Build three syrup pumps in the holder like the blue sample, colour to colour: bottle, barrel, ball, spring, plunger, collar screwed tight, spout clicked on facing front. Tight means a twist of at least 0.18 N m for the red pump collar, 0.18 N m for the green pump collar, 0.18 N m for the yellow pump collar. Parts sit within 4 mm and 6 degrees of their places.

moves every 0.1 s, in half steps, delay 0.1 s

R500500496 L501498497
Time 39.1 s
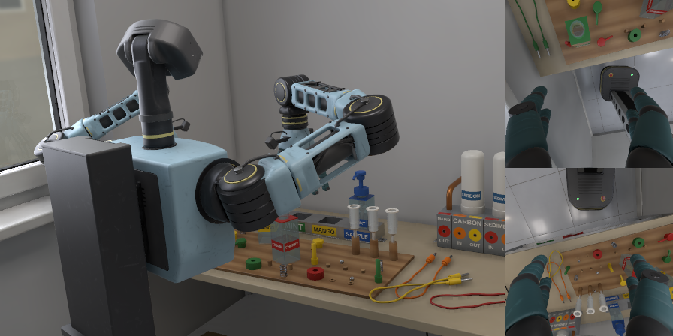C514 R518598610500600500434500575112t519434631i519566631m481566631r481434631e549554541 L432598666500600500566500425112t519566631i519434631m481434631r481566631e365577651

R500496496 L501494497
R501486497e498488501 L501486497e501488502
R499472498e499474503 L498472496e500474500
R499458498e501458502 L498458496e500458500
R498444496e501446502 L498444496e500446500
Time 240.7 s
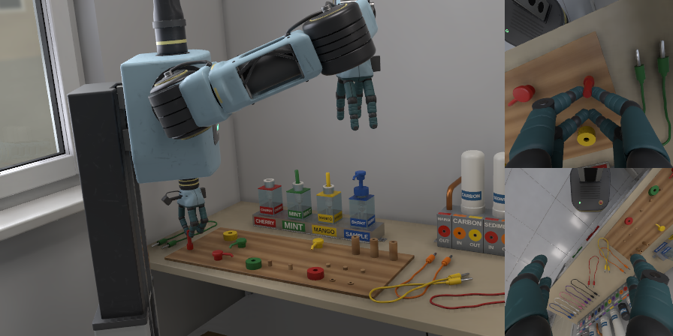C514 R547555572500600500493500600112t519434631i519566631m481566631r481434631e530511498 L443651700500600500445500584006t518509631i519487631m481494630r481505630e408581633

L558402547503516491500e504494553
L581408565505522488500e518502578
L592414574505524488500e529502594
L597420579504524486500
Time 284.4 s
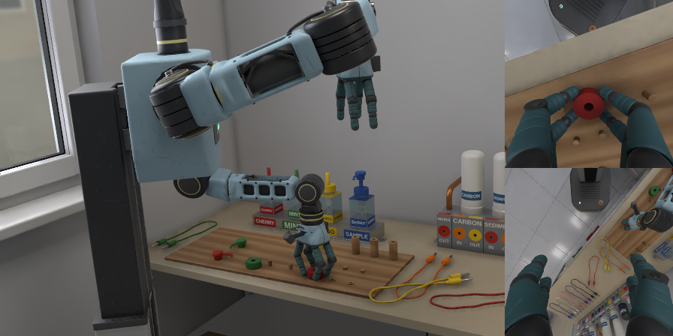C514 R547555572500600500493500600112t519434631i519566631m481566631r481434631e530511498 L526663630500600500441500581025t519520631i519479631m481479631r481521631e452598650

Lt500494497i500511496m500511496r500489496
hold
Lt500496499i500507498m500508498r500492498
Li500507498r500492498
Li500508498
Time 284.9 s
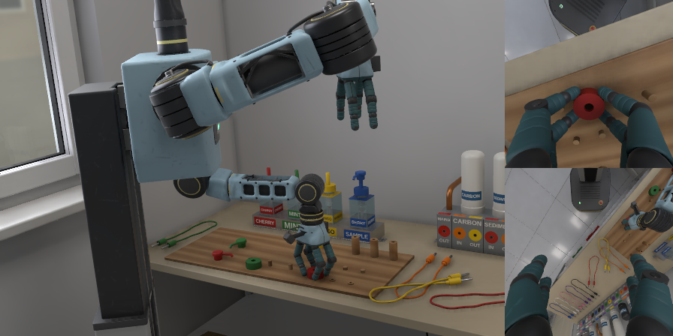C514 R547555572500600500493500600112t519434631i519566631m481566631r481434631e530511498 L526663630500600500441500581023t519520630i519480630m481480630r481520631e452598650

Lm500508498r500491497
Lt499495499
Lr500490497
L498488501500498500500m500509497
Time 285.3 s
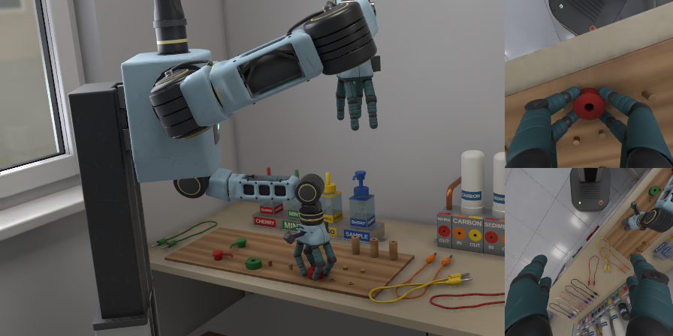C514 R547555572500600500493500600112t519434631i519566631m481566631r481434631e530511498 L526663630500600500441500581023t519520631i519480631m481480630r481521631e452598650

L498458507500492500500t500495498i500509497r500490497
L496432520500484500500m500510497e490500503
L489422547500470500500t500494498i500510497r500489497
L482424570500460500500i500511496m500511496r500488496
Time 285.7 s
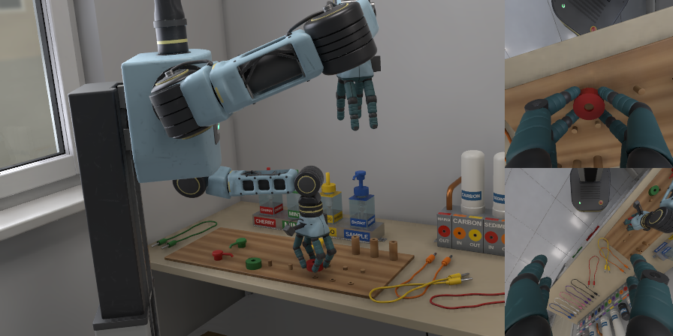C514 R547555572500600500493500600112t519434631i519566631m481566631r481434631e530511498 L526657632500600500437501577023t519520630i519481630m481480630r481520631e451598650

L477432591501452502500
L477438601501448502500
L478442605501448502500
L476444606502448501500
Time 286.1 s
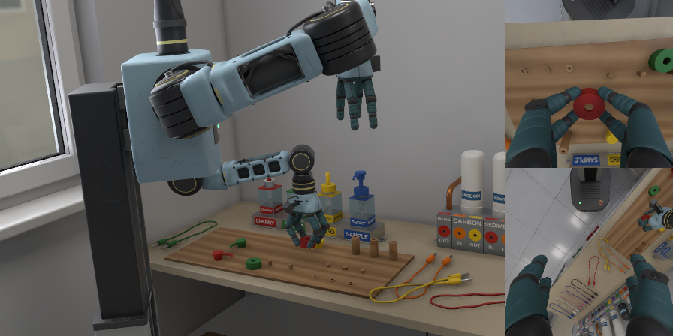C514 R547555572500600500493500600112t519434631i519566631m481566631r481434631e530511498 L523646646500600499419501559022t519520630i519481630m481480630r481520631e447597653

L476446608502448501500
L474450608502446501500
L476450608502446499500
L476452608502446499500
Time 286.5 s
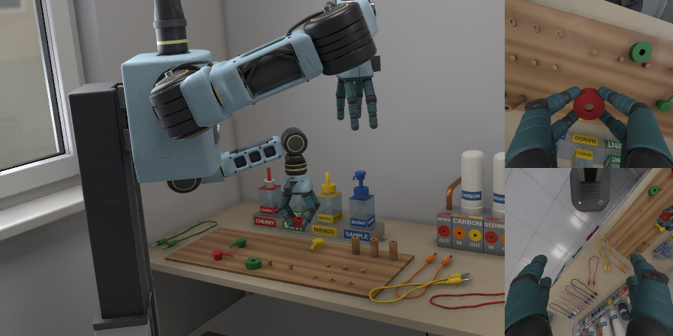C514 R547555572500600500493500600112t519434631i519566631m481566631r481434631e530511498 L519637664500600499406500533022t519520630i519481630m481480630r481520631e444596655

L474452608502448499500e504488528
L475454610501448502500e497472553
L475454610501448502500e491456574
L475454610501448502500e485442586
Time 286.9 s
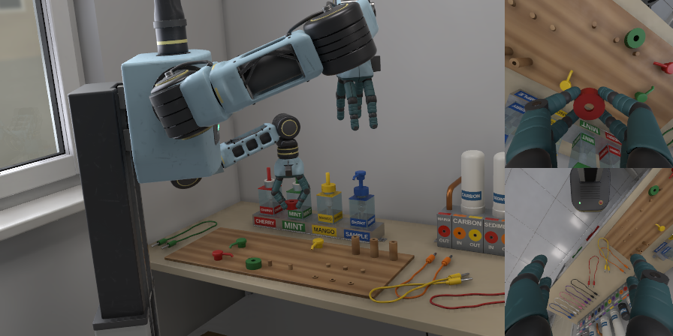C514 R547555572500600500493500600112t519434631i519566631m481566631r481434631e530511498 L515630681500600499400500504022t519520630i519481630m481480630r481520631e444594659

L475456610502448499500e482434585
L475456610502448499500e481428583
L475456610502448499500e485424576
L477456609502446499500e496436562
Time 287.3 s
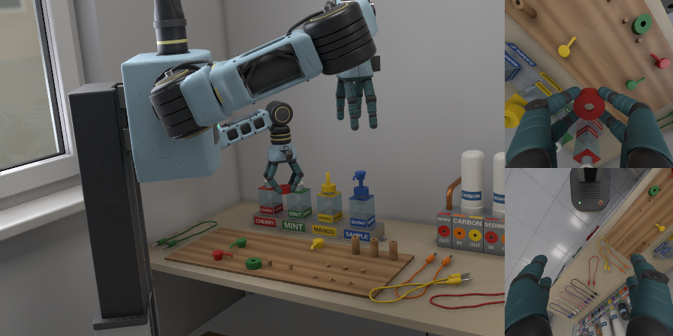C514 R547555572500600500493500600112t519434631i519566631m481566631r481434631e530511498 L512623699500600499403500475022t519520630i519481630m481480630r481520631e441584672

L477458609502446499500
L477460609502448499500
L475462610502448501500
L475464610502448501500
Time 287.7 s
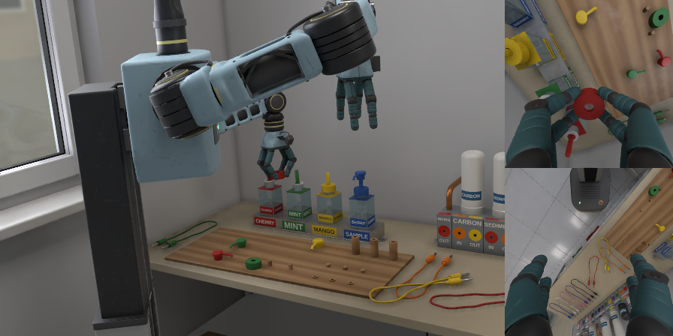C514 R547555572500600500493500600112t519434631i519566631m481566631r481434631e530511498 L508617717500600499414500448022t519520630i519481630m481480630r481520631e441575681

L474466613502448501500
L474472613502448499500
L474478613502448499500
L475490604502452501500
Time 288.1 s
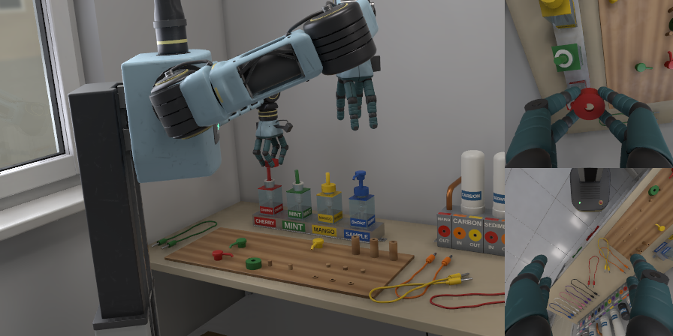C514 R547555572500600500493500600112t519434631i519566631m481566631r481434631e530511498 L505612736500600499433500426022t519520630i519481630m481480630r481520631e447571686

L480514577502462501500
L485528548502460501500
L492526521502432501500
L496514507502400501500
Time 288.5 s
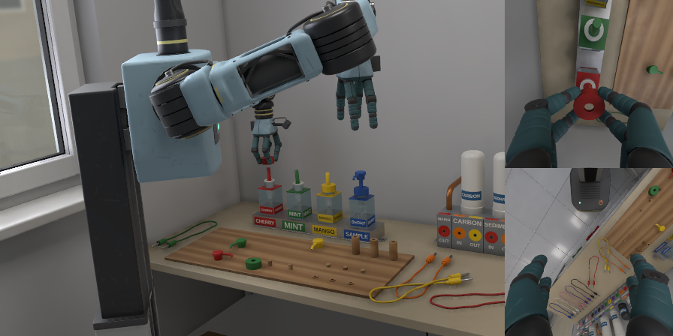C514 R547555572500600500493500600112t519434631i519566631m481566631r481434631e530511498 L502614749500600499453499412022t519520630i519481630m481480630r481520631e453565689

L498506499502376501500
L497500497502366501500e516516491
L499500496502362501500
L497498497502360499500
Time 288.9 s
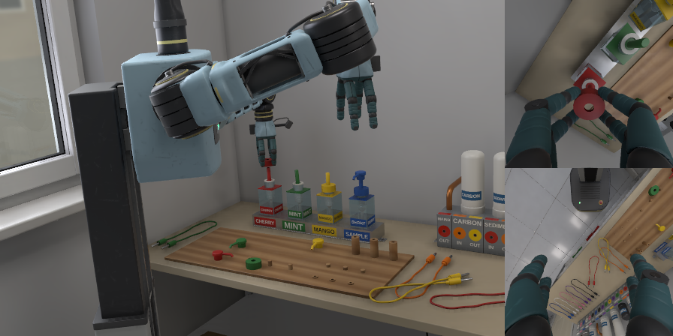C514 R547555572500600500493500600112t519434631i519566631m481566631r481434631e530511498 L502615749500600500518500402022t519520630i519481630m481480630r481520631e456568688

L499498498502360499500
L499498496500360500500
L499498496500360500500
L499498496501360502500
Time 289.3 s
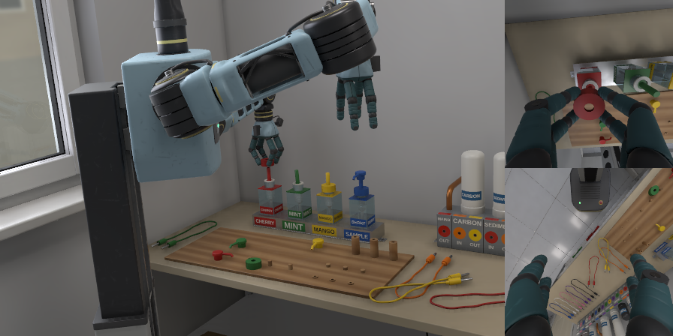C514 R547555572500600500493500600112t519434631i519566631m481566631r481434631e530511498 L502615749500600500582500442022t519520630i519481630m481480630r481520631e459571686

L499498496501360502500e528512489
L499498496501362502500
L497498497500362500500
L497498497500378500500
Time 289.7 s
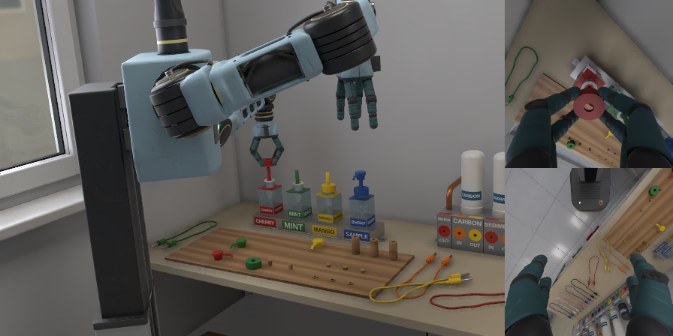C514 R547555572500600500493500600112t519434631i519566631m481566631r481434631e530511498 L502615749500600500599500516022t519520630i519481630m481480630r481520631e463574684

L499498498500416500500
hold
hold
L497498497
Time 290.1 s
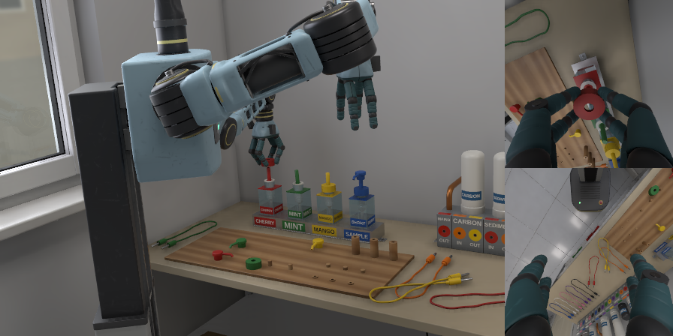C514 R547555572500600500493500600112t519434631i519566631m481566631r481434631e530511498 L502615749500600500582500558022t519520630i519481630m481480630r481520631e467575682

hold
hold
L498506494
L500518492
L500526492
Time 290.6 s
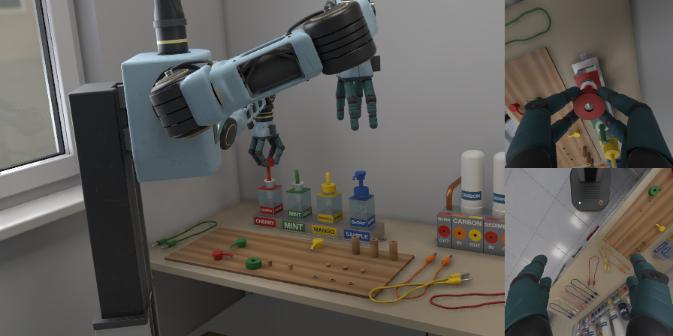C514 R547555572500600500493500600112t519434631i519566631m481566631r481434631e530511498 L502616749500600500581500558022t519520630i519481630m481480630r481520631e467575682

L498528494
L499526496
L497522497
hold
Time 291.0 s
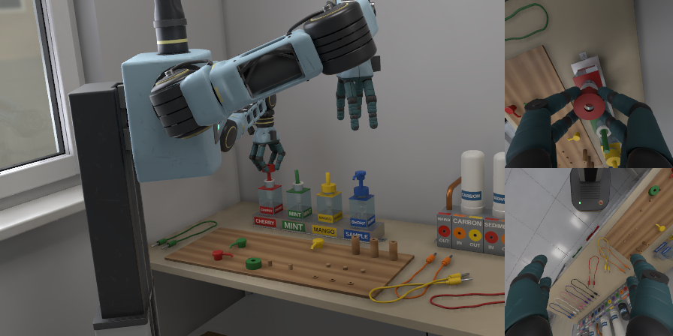C514 R547555572500600500493500600112t519434631i519566631m481566631r481434631e530511498 L502621749500600500581500558022t519520630i519481630m481480630r481520631e467577681

hold
hold
hold
L498516499500492500500
L498530499500488500500
